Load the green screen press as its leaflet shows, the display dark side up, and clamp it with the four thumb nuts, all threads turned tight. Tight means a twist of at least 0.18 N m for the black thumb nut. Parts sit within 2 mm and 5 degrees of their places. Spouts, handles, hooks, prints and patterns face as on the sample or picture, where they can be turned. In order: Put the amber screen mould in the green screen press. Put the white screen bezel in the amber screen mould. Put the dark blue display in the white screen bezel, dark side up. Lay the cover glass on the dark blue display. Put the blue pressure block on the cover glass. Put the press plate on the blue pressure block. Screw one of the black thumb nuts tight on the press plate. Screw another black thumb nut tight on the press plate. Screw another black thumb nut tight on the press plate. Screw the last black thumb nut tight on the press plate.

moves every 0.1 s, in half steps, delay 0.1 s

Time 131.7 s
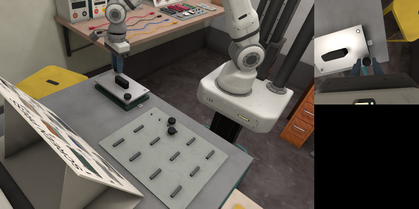C540 R470624449501600500431500572032e543508453

R500500500500398500500
R500500500500398500500
R502500502500398500500
R500498500500400500500
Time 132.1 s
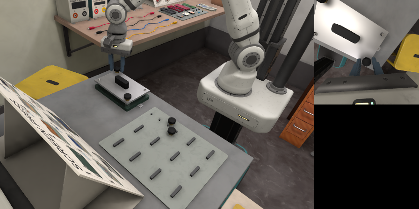C540 R470624449500600500400500503032e543508453

R500500500500400500500
R500500500500398500500
R500500500500398500500
R500500500500398500500
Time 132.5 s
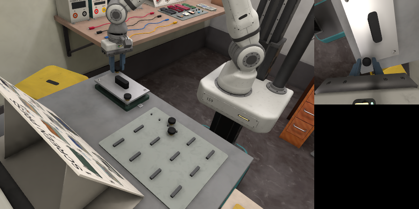C540 R470624449500600500426500433032e543508453

R500500500500398500500
R500500500500398500500
R500498500500398500500
R500498500500400500500
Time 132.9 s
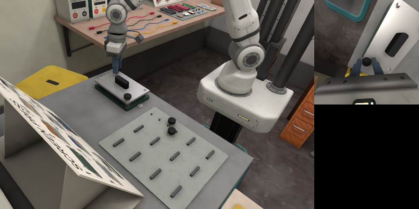C540 R470624449500600500493500400032e543508453

R500500500500400500500
R500500500500398500500
R500500500502398500500
R500500502502398500500
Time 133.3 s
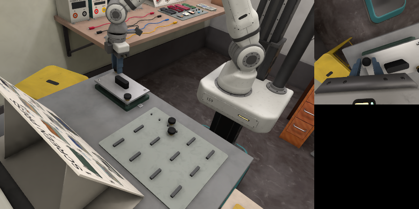C540 R470624449500600499564499423032e543508453

R500500500500398500500
R500500500500402500500
R500500500500420500500
R500500500500442500485
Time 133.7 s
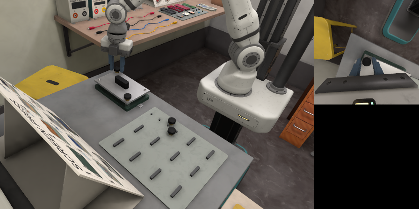C540 R470624449500600500599500489032e543508453

R500498500500472500500
R500498500500498500500
R500500500500524500500
R500500500500548500500
